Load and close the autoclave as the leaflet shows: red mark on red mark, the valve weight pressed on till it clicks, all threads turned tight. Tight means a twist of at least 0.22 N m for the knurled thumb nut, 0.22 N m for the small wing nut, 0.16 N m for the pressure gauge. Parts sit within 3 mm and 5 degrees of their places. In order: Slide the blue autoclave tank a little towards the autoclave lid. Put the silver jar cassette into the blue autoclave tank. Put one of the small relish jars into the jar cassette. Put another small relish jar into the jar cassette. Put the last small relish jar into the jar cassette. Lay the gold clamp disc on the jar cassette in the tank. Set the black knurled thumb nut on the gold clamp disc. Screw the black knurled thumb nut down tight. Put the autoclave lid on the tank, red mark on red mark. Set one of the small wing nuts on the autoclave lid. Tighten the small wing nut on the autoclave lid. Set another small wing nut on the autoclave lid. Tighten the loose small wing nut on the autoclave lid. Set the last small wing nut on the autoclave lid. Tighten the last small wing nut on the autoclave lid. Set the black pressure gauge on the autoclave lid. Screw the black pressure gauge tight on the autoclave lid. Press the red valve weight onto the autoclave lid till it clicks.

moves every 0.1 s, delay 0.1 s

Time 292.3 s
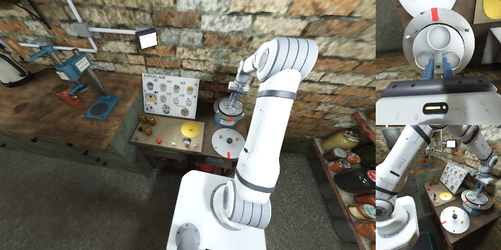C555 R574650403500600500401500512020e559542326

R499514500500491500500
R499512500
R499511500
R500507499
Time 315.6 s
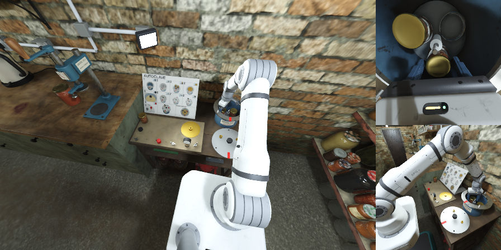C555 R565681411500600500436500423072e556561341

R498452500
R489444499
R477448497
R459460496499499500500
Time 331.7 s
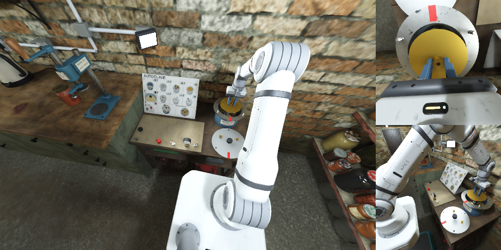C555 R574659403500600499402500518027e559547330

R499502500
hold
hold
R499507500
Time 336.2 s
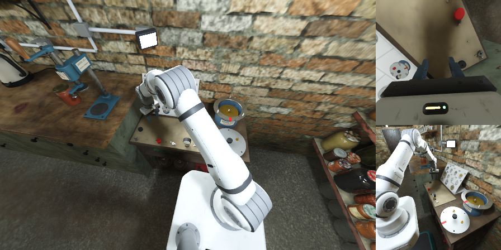C555 R435670379501600500437501423050e487561321

R434513489500493501500
R449512491500496501500
R466510494
R484506498
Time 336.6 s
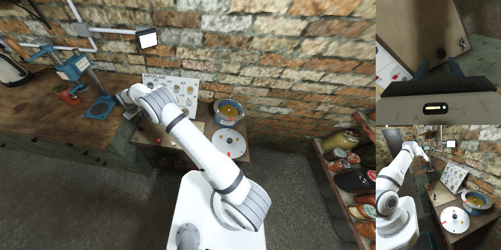C555 R414674375500600500442500419050e476575319

R494503500
hold
hold
hold
hold
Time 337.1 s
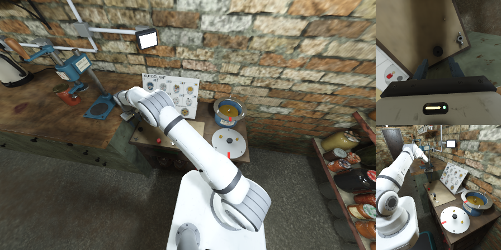C555 R412675375500600500442500419050e475577319

hold
R501499501
hold
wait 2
R500511499
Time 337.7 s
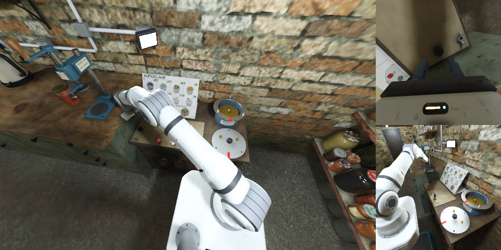C555 R412675375500600500442500419050e475577320

R500524499
R500537499
R500541500
R500535500
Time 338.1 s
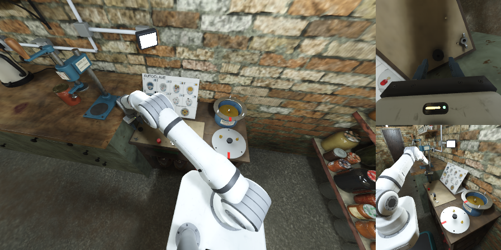C555 R412687375500600500442500419050e473584321

R500525500
R500511500
R501504500
hold
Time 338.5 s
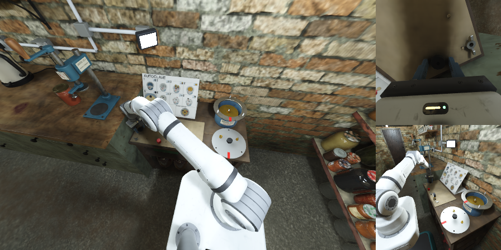C555 R412694375500600500442500419050e472588322

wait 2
R500499500500500500460
R500499500500500500460
R500500500500500500460
R500500500500500500460
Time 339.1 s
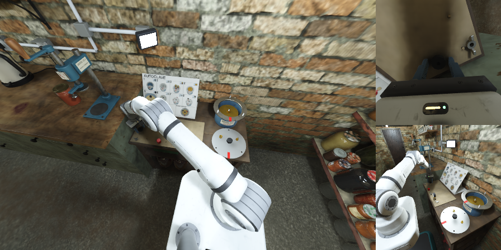C555 R412694375500600500442500419040e472588322

R500500500500500500465
hold
R501495500
R504485500
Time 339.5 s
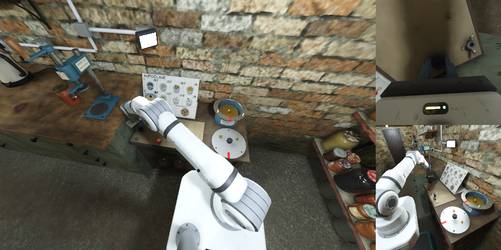C555 R412694375500600500442500419032e472588322

R516475502500501500500
R534468506500502500500
R551468509500504500500
R561470511499505499500
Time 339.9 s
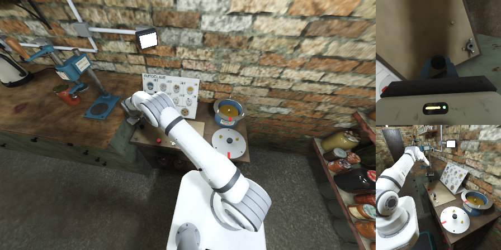C555 R421684377499600501440500420032e480573322

R566475510499507499500
R567478511500507499500
R569480511500508499500
R569481512500508499500
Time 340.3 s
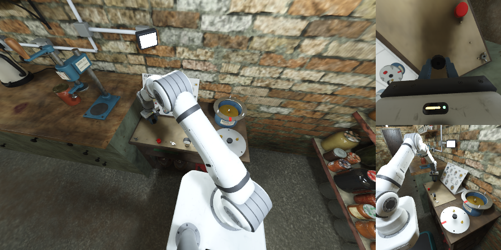C555 R447674381500600500433500426032e495558324

R569483512500509500500
R569483512500509500500
R569483511500510500500
R569483512500510499500
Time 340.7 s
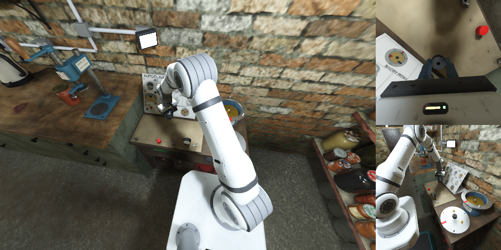C555 R475667386499600500425500434032e510547324

R569483512500510499500
R569483512500509499500
R569484511500509499500
R569484511500509499500
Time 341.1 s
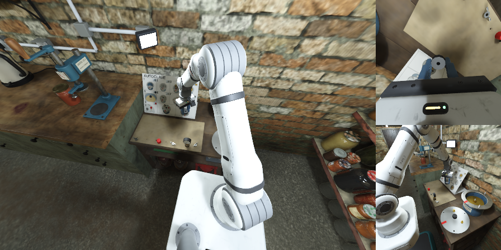C555 R502661391500600500416500445032e525541324

R568484512500509500500
R568483512500509500500
R569484512500509500500
R570486512500508499500
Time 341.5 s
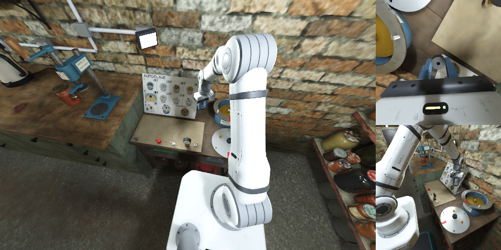C555 R530655396499600500410500456032e539539323

R570490512500507499500
R570495511500507499500
R567504511500506500500
R561514510500504500500
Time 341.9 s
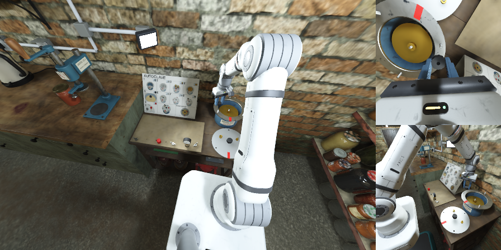C555 R554651400500600500407500464032e549540324

R546523508
R526526504500501499500
R510521501
R502510500
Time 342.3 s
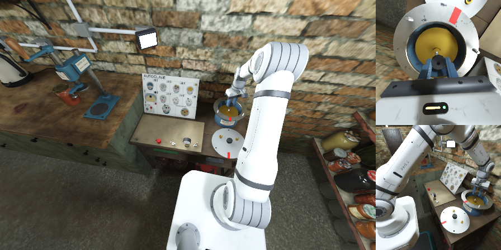C555 R574660403500600500405500468032e559547330

R500502500
hold
hold
hold
hold
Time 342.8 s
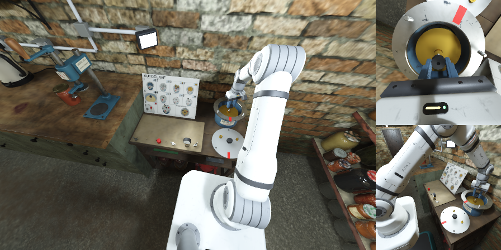C555 R574661403500600500405500468032e559547331

R500506499
R500512499
R500515499
R500513500
R500512499
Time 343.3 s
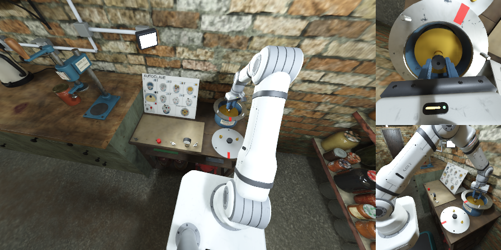C555 R574666403500600500405500468032e560550332

R500511500500502500500
R500506500500514500500
R500502500500527500500
R500502500500535500500
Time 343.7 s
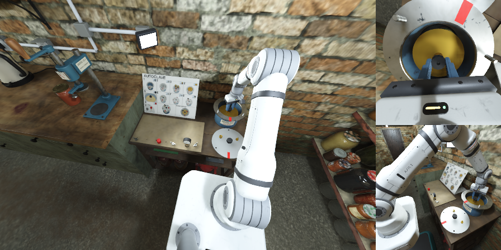C555 R574669403500600500402500479032e560551334

R500502500500534500500
R499502500500523500500
hold
hold
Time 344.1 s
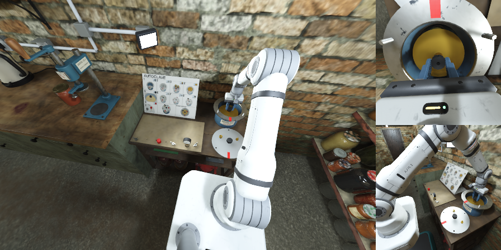C555 R574669403500600500401500517032e560551334

hold
R499502500500500500510
R499502500500500500508
hold
R500501500
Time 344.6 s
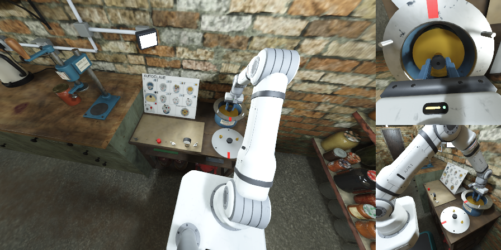C555 R574669403500600500401500517040e560551334

R502500503
R506500508500499500500
R509500512500498500500
R511499513500498500500
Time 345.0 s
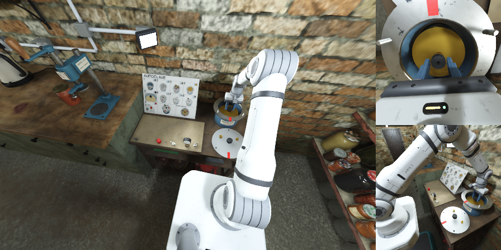C555 R575669405500600500401500516040e561553335

R513499510500498500500
R516500505500497500500
R517500500
R517500496500497500500
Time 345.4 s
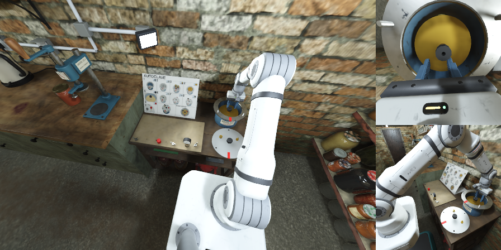C555 R579669409500600500401500514040e563555336

R514500493500497500500
R511500489500497499500
R507500485
R502500483499497500500
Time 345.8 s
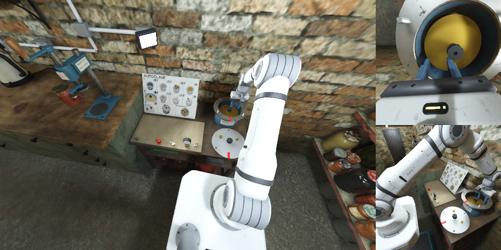C555 R585669407500600501400500510040e566554334

R498500483
R497500483499497500500
R495500484500497500500
R492500486500497500500
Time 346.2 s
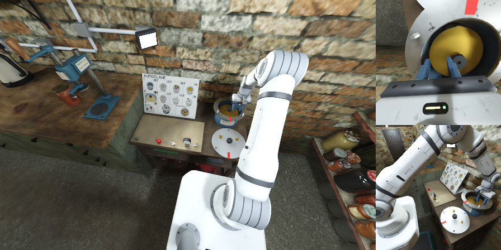C555 R585669401501600500400501507039e566551332

R487500489500497501500
R484500494499497501500
R482500499500497500500
R482500503500498500500
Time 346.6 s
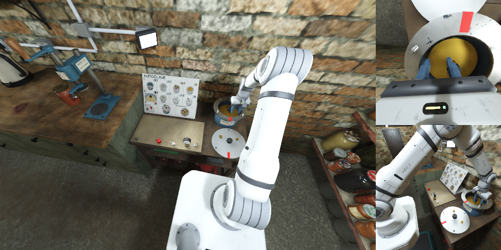C555 R581670397500600500400500503040e563549331

R484500507501498500500
R488500512500498501500
R492500516501498500500
R497500518501498500500
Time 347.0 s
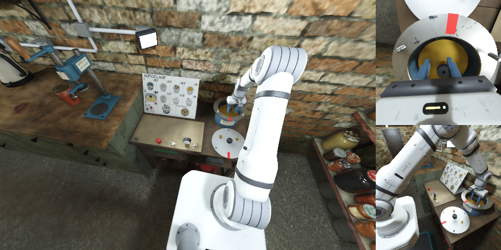C555 R576670399500600499400500499041e561550333

R500500518501498500500
R501500518501498500500
R503500518501498500500
R506499516500498500500
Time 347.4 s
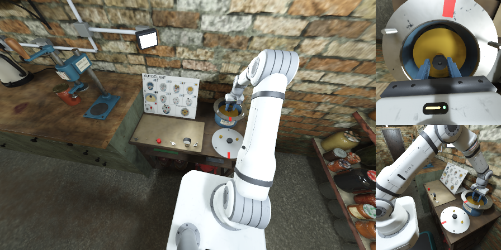C555 R575670405500600500400500496041e561554335

R511499513500498499500
R515499508501498499500
R517499503501497499500
R517500499
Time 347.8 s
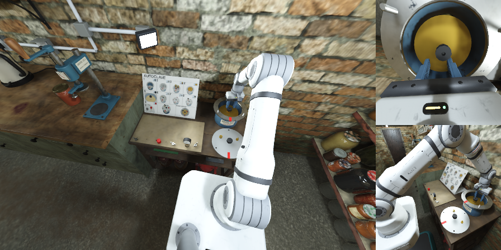C555 R579670410500600500400500493040e563556337

R515500496500497500500
R513500492
R510500487499497500500
R506500484499497500500
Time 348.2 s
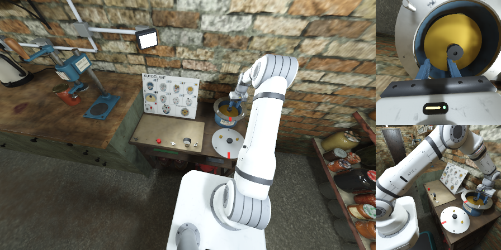C555 R583670409500600501400500491040e565556336

R502500483499497500500
R500500483500497500500
R498500483500497500500
R495500484499497500500
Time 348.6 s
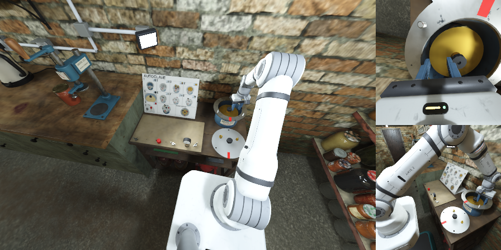C555 R586670403500600501401500487039e566552333

R490500487499497500500
R486500491
R483500495500498501500
R482500499500497501500
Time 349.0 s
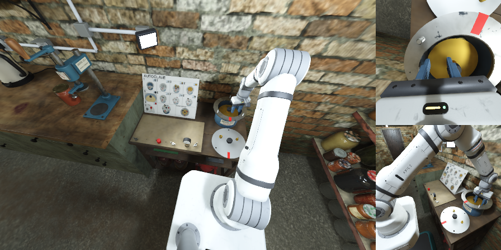C555 R583670398501600500401501483040e564550332

R483500504
R485500509500498500500
R488500514501498500500
R493500518501498500500
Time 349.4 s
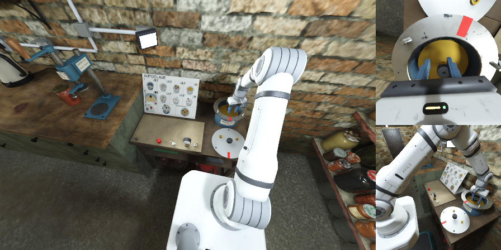C555 R577670399500600499402500480040e561550333

R497500515501499500500
hold
R501499503
hold
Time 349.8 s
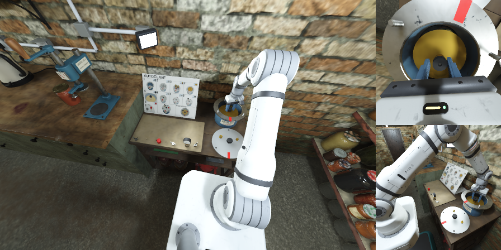C555 R575670403500600500402500478040e561552334

hold
R500499508501499500500
R499499514501498500500
R501499517500497499500
R505499516500498499500
